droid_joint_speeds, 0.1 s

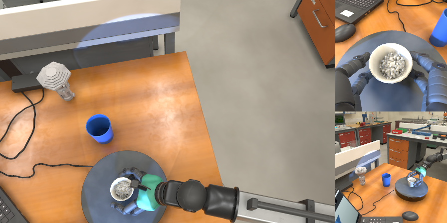R joints -22 141 134 0 -38 90, 928 361 89, 73 30 -62, 38 -92 0, 68, tips 19 -45 147, 18 39 148, -18 38 148, -18 -38 148. Torso joints 665. Camera 738 399 946, 24 -34 -91, -83 -56 -1

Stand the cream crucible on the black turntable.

[0.00, -0.008, -0.007, 0.00, 0.01, 0.00, 0.19, 0.000, 0.000, 0.000, 0.000, 0.000, 0.000, 0.000, -0.021, 0.001, 0.000, 0.024, 0.000, 0.000]
